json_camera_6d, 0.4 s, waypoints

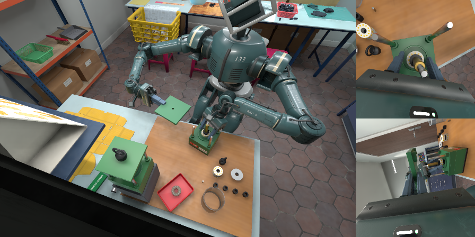R -70 -68 751, 81 47 -34, 0 58 81, 9. L 139 67 803, -33 71 62, -54 -68 50, 58. Base. Camera 816, -1 -59 -81
{"right": {"position": [-0.070, -0.068, 0.751], "rotation": [-0.584, 0.660, -0.472, 0.004, 0.584, 0.812], "gripper": 0.009}, "left": {"position": [0.139, 0.067, 0.803], "rotation": [-0.778, 0.165, -0.606, -0.535, -0.679, 0.502], "gripper": 0.058}, "base": [0.000, 0.000, 0.000]}

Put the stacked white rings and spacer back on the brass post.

{"right": {"position": [-0.070, -0.069, 0.751], "rotation": [-0.584, 0.660, -0.473, 0.006, 0.586, 0.811], "gripper": 0.000}, "left": {"position": [0.140, 0.011, 0.709], "rotation": [-0.766, 0.178, -0.617, -0.554, -0.670, 0.494], "gripper": 0.058}, "base": [0.000, 0.000, 0.000]}
